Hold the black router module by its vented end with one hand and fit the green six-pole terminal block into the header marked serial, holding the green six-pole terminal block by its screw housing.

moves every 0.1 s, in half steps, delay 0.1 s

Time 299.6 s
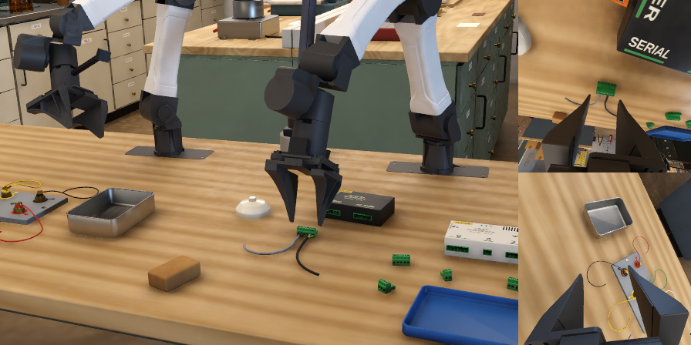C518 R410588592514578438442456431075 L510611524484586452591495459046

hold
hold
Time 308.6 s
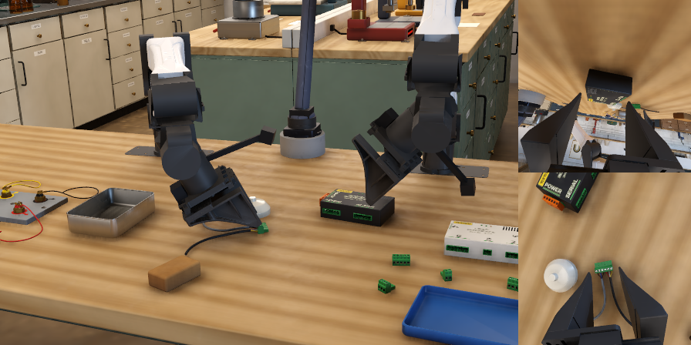C518 R493613533544589508515502401046 L543610543447577535446501416075

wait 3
R503508501 L497504499
R504514501 L496508499
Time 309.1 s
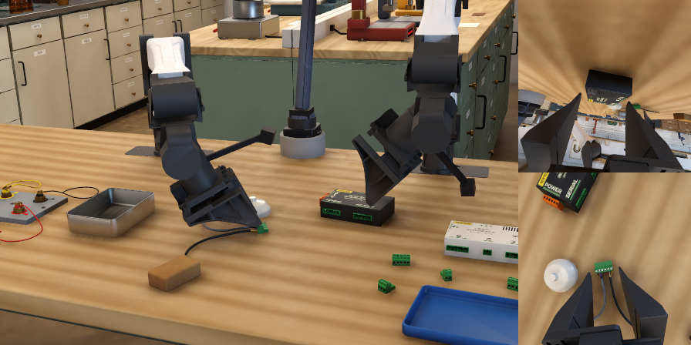C518 R493612533544589508515502401046 L543610543447577536446501416075

R504518501499500498500 L497512499
R504514501 L499514498500498500500
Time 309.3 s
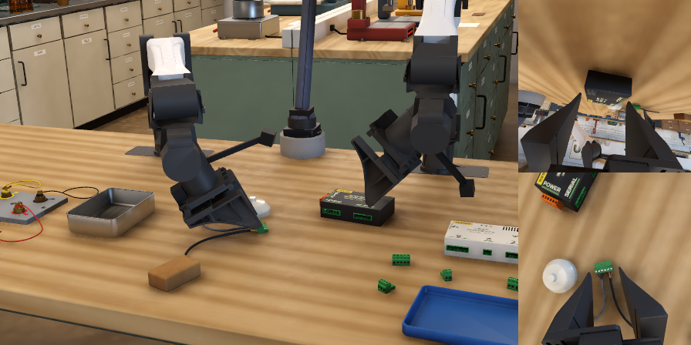C518 R493614533544589508515502401046 L543610543447577535445501416075

L499518498
R502502499 L497518499
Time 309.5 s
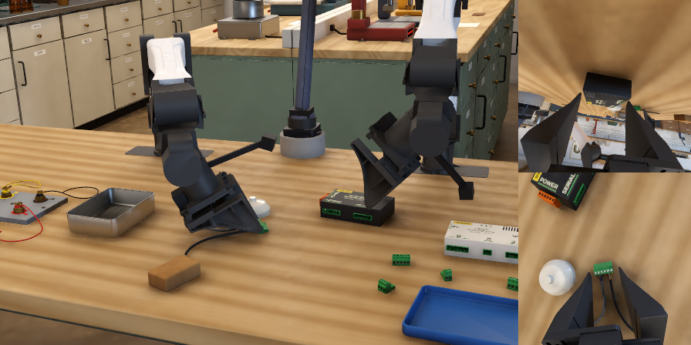C518 R493616533544589508515502401046 L543612543447577535446501416075

hold
L500506500
